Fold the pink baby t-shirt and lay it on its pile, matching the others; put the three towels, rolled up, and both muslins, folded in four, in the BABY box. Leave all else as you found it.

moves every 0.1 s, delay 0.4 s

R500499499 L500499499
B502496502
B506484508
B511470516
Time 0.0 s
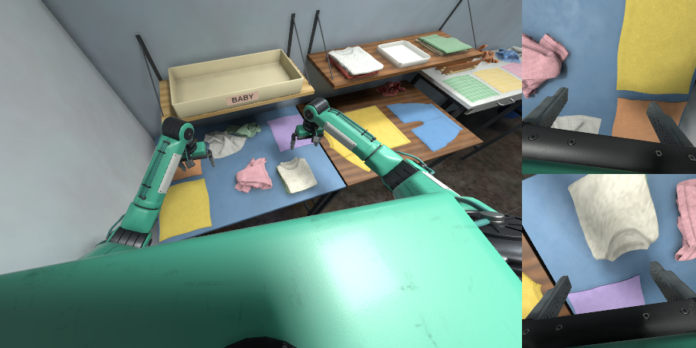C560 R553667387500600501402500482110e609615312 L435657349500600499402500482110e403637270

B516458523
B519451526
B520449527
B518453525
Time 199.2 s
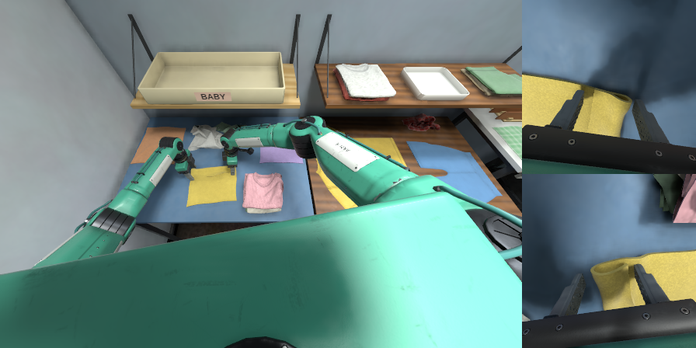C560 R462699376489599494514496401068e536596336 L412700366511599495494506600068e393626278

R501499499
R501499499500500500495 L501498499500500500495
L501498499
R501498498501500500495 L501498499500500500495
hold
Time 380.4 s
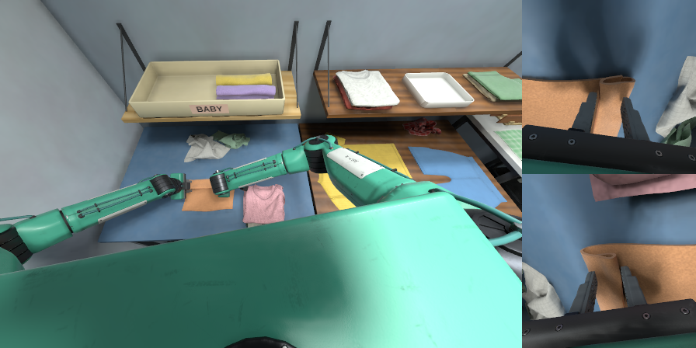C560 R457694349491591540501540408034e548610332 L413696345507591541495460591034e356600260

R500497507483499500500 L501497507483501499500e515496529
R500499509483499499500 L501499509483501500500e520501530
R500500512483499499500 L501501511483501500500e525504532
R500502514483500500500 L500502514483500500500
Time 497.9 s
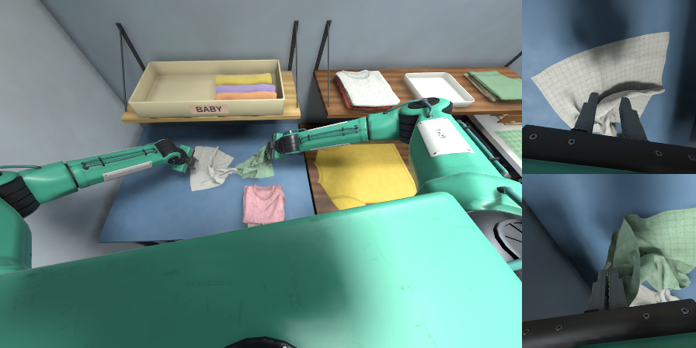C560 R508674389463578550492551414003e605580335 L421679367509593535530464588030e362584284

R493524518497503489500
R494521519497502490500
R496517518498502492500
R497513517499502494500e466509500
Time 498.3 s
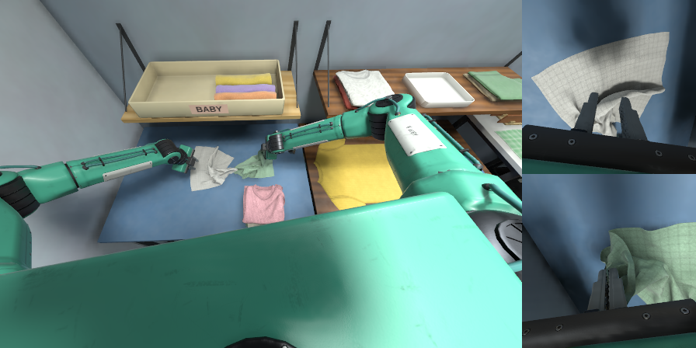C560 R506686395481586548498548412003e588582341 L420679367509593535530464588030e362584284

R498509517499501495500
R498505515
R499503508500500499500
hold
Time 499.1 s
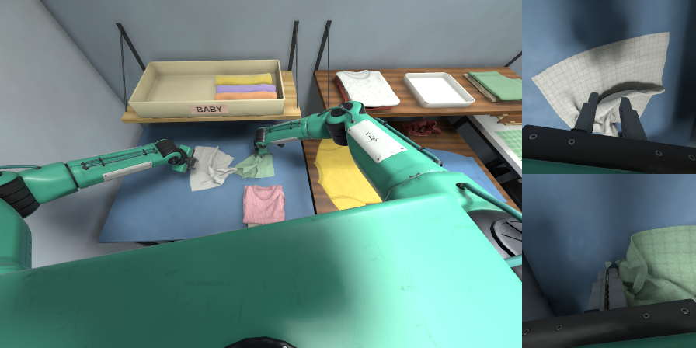C560 R502698409498590544502544410003e562589343 L421680366509593535530464588030e362584284

R501497499
R501496499
R502494499
R502488497
R503481495
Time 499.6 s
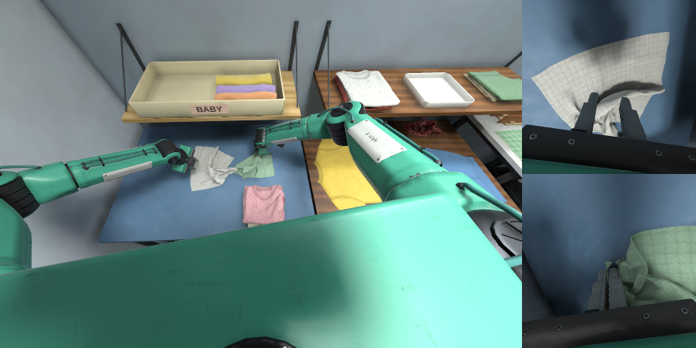C560 R502698409498590544502544410011e562589343 L421680366510593535530464588030e362584284

R503477493
R503476491
R502479489500501501500e509485504
R500483487500502502500
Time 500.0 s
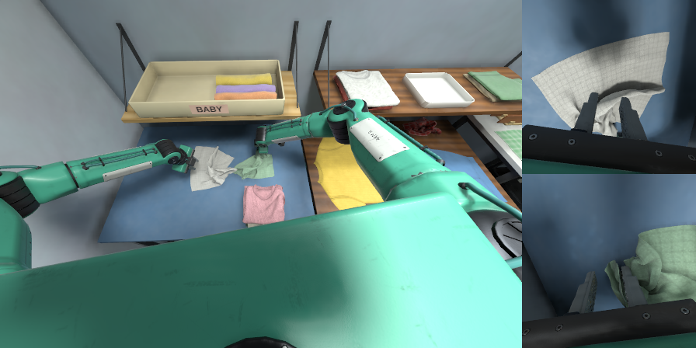C560 R503695409498590544502544410035e564587343 L421680366510593535530464588030e362584284

R497485486501504505500
R495486484502505507500
R494487483502506509500
R492489481501508512500
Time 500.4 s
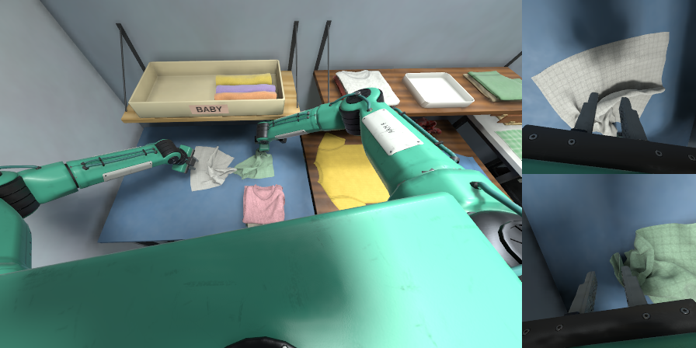C560 R503686405498590544502544410035e570580345 L421679366510593535530464588030e362584284

R491492478501509514500
R491493478502509514500
R494496486501505509500
hold
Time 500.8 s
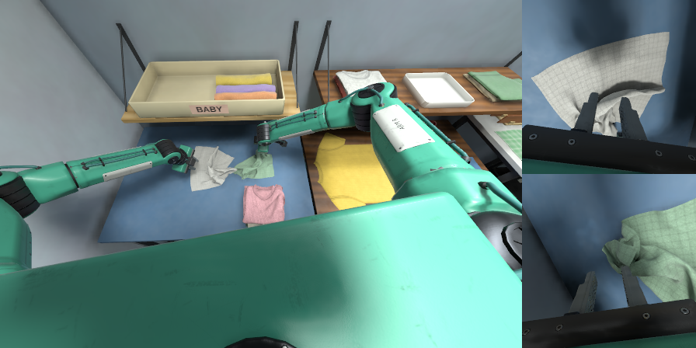C560 R501680399492588546491546412035e576577345 L421680366510593535530464588030e362584284

R500500499500500500500
hold
L501499499
L503499500 B500500501
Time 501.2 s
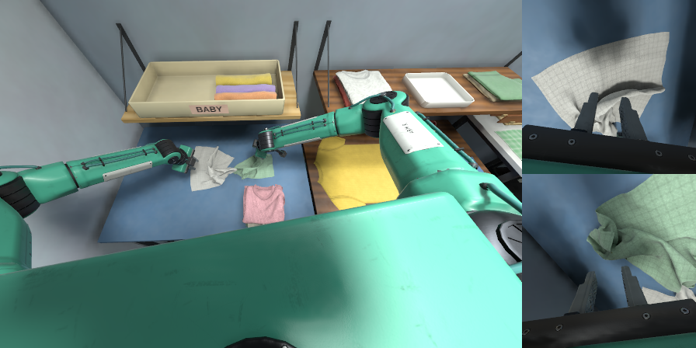C560 R497677391482585549472544414035e583581343 L421679367509593535530464588030e362584284

L505499501500501500500 B500500504
L508499502500502500500 B501500507
L510499504500502500500 B501500509
R500499499 L513499506500502500500 B501500511
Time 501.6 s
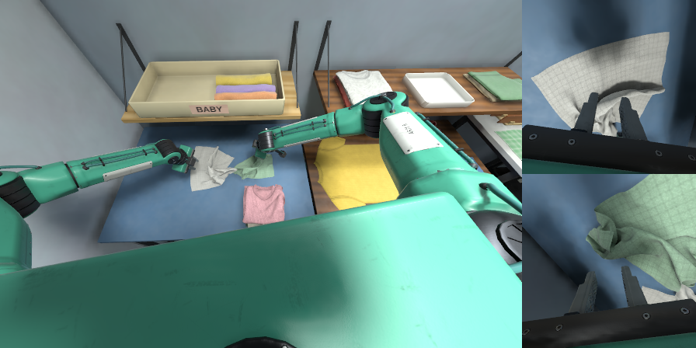C560 R497677391482585549472544414035e584581343 L421680366509593535530464588030e362584284

L516498506500503500500 B501501514
L518498506500503500500 B501501516
L520499506500504500500 B501500518
L522499507500504500500 B502500520
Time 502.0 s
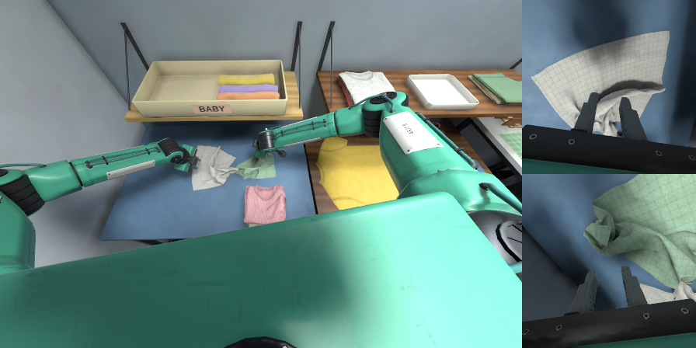C560 R497677391482585549472544414035e583581343 L424680368510593534532464588030e364585286

L524499508500504500500 B502501521
L525499508500504500500 B502501522
L525499507501505500500 B501500523
L526499507501505500500e518501516 B501500523
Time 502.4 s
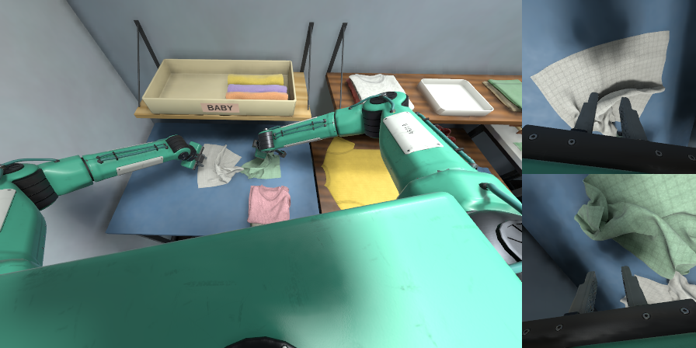C560 R497677391482585549473544414035e584581343 L431680371512593533536464586030e368586291

L526499506500505500500 B502501522
L526498506500504501500 B502501523
L525499506500504500500 B502500522
L524499505500504500500 B502500521
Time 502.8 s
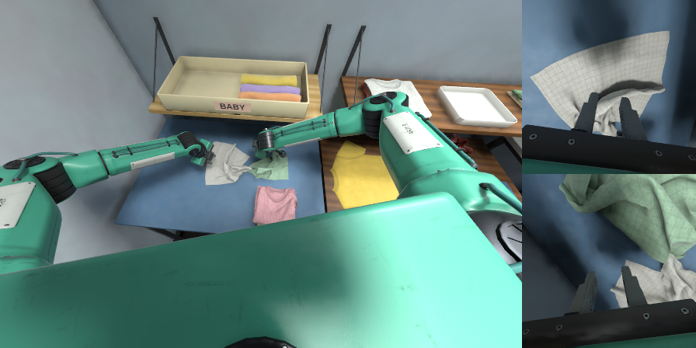C560 R497677391482585549473544414035e584581342 L442680375514593533542464584030e375588296

L523498504500504500500 B502501520
L521498503500504500500 B501501518
L518499502500503500500 B501500516
L517499501501503500500 B501500515
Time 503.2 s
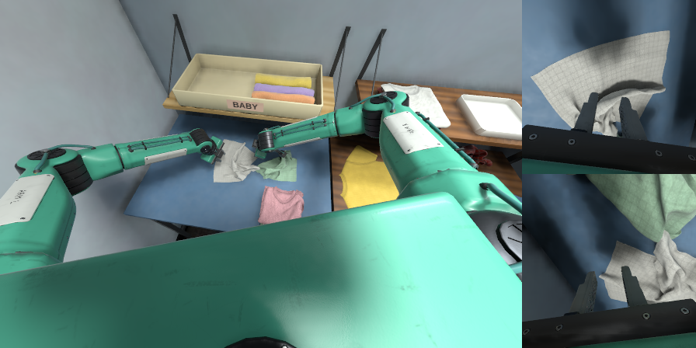C560 R497677391482585549473544414035e584581342 L453679378516593532547465581030e382588302

L515499502501503500500 B501500513
L512499501500502500500 B501500510
L508499500500501500500 B501500507
L505499500 B500500505
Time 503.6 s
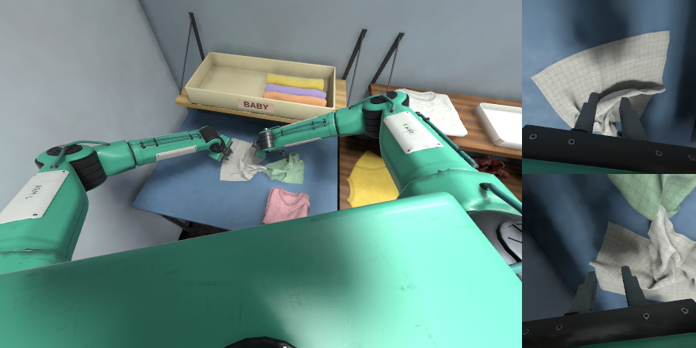C560 R497677391482585549472544414035e584581342 L462679380518594530552465578030e389589306

hold
hold
hold
L500499499
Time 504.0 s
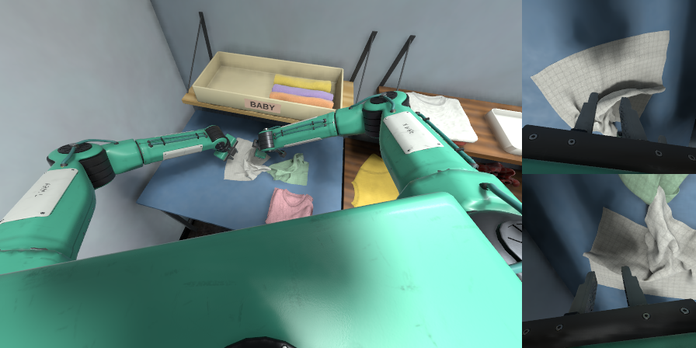C560 R497677391482585549472544414035e583581342 L467679381519593530554464576030e392590308

hold
hold
R497498490497506502494 L499498504502506502503
R493497481494513504500 L497498509504511504500
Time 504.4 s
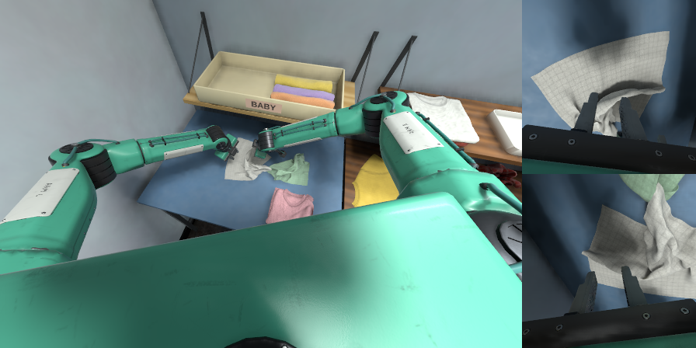C560 R497677391482585549472544414035e583581343 L468679381519593530554464576030e392590308

R491497478493516505500 L497498510505513505500
R490498479494516504500 L497498510505513505500
R490498480494515504500 L497498510505512505503
R489498481494515504500 L497498510505512505495
R489498482494516504500e488507500 L497498510505512504500
